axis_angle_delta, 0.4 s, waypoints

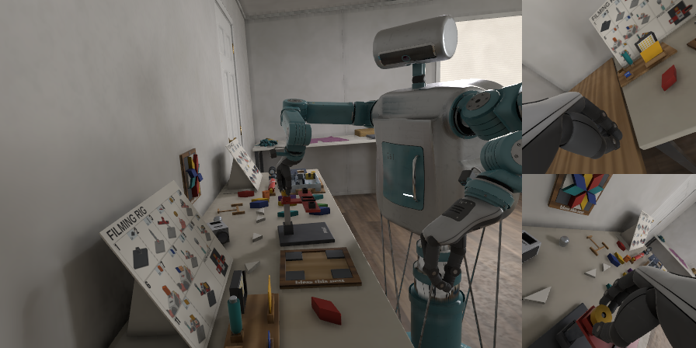R 462 -173 169, 2 -1 -100, 1 -100 1, 24, tips 14 26 124, 24 65 125, 6 65 125. L 407 482 154, 0 0 -100, -100 -1 0, 0, tips 14 -44 124, 24 -51 125, 6 -53 125. Base. Camera 797 906 454, -22 -96 -19, -97 24 -8

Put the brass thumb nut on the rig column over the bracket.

right position: 0.0 0.0 -0.1; rotation: 0.00 0.00 1.00 21.0; gripper: 2.9; thumb: 0.0 -0.2 0.0; index: 0.0 0.3 0.0; middle: 0.0 0.3 0.0
left position: 0.1 0.0 0.0; thumb: 0.1 -0.2 -0.1; index: 0.0 0.2 0.0; middle: 0.0 0.2 0.0
base: 0.0 -0.1 0.0
